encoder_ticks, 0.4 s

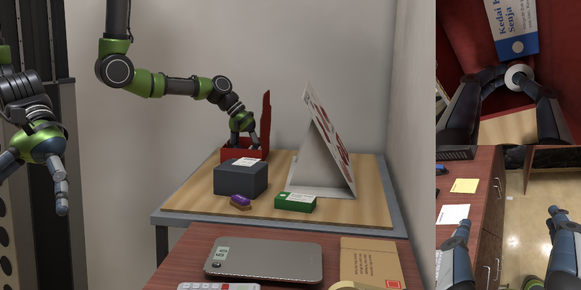R joints 22 -7 106 13 -40 104, 541 -458 197, 38 -66 -64, -87 -50 0, 126, tips 0 -75 146, 12 74 147, -12 74 147. L joints 61 -14 97 37 -54 107, 299 516 35, 5 18 -98, 99 11 7, 5, tips 0 12 145, 12 -10 146, -12 -11 146. Torso joints 818. Base. Camera 1241 -867 468, -59 77 -23, 79 61 0
2295,1971,3256,2192,1592,3230,126,0,-75,146,12,74,147,-12,74,147,2744,1891,3153,2473,1432,3270,5,0,12,145,12,-10,146,-12,-11,146,818,0,0,2048

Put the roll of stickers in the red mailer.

2295,1971,3256,2192,1592,3230,126,0,-75,146,12,74,147,-12,74,147,2744,1891,3154,2473,1432,3270,12,0,14,145,12,-14,146,-12,-14,146,818,0,0,2048
